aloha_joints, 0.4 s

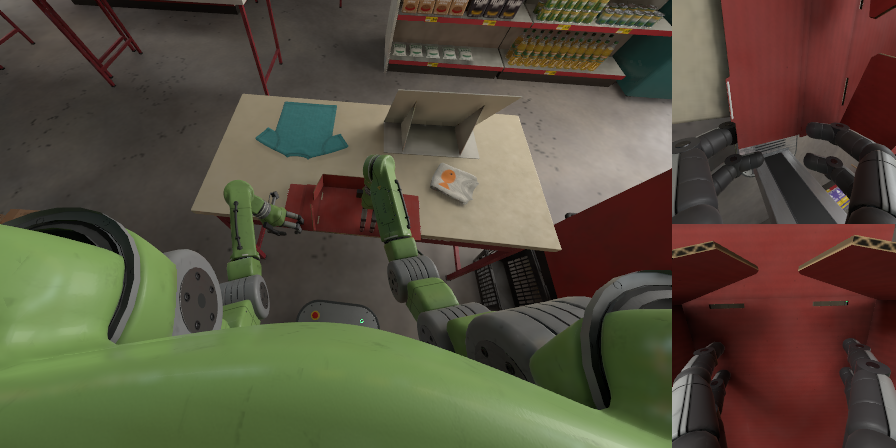R joints -17 6 28 66 136 124 -27, 510 -67 15, 0 0 -100, -100 -1 0, 126, tips 18 -74 146, 18 74 147, -18 75 146, -18 -74 146. L joints 21 -26 58 58 69 -123 114, 409 207 1, 1 -47 -88, 0 -88 47, 41, tips 18 29 131, 18 -29 131, -18 -29 131, -18 29 130. Torso joints 749. Base. Camera 92 8 774, 42 5 -91, 11 -99 0
[0.374, -0.455, 1.011, 1.007, 1.212, -2.150, 1.984, 0.33, 0.018, 0.029, 0.131, 0.018, -0.029, 0.131, -0.018, -0.029, 0.131, -0.018, 0.029, 0.130, -0.294, 0.109, 0.481, 1.155, 2.382, 2.172, -0.472, 1.00, 0.018, -0.074, 0.146, 0.018, 0.074, 0.147, -0.018, 0.075, 0.146, -0.018, -0.074, 0.146, 0.749, 0.000, 0.000, 0.000]

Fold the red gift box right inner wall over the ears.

[0.333, -0.528, 1.063, 1.101, 1.159, -2.132, 2.011, 0.34, 0.018, 0.029, 0.131, 0.018, -0.029, 0.131, -0.018, -0.029, 0.130, -0.018, 0.029, 0.131, -0.295, 0.097, 0.463, 1.162, 2.403, 2.137, -0.451, 1.00, 0.018, -0.072, 0.147, 0.018, 0.074, 0.146, -0.018, 0.073, 0.146, -0.018, -0.070, 0.148, 0.749, 0.000, 0.000, 0.000]
